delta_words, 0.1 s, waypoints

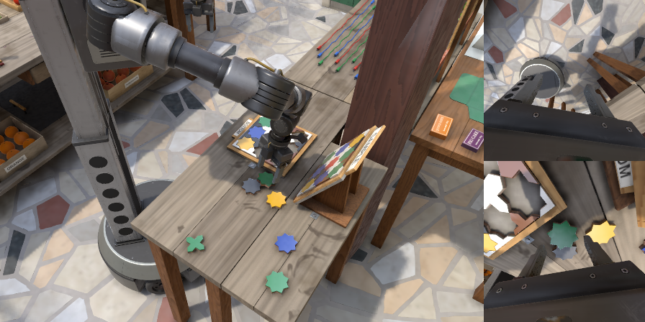R 85 1023 860, -19 97 -11, 55 1 -83, 72. L -168 895 1511, 0 100 -1, 99 0 -11, 80. Base. Camera 1879, 0 75 66, 100 0 0

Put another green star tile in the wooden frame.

R left 1 down 28 away 1 tipnear 1 cw 1 L right 0 tipaway 0 B500500500
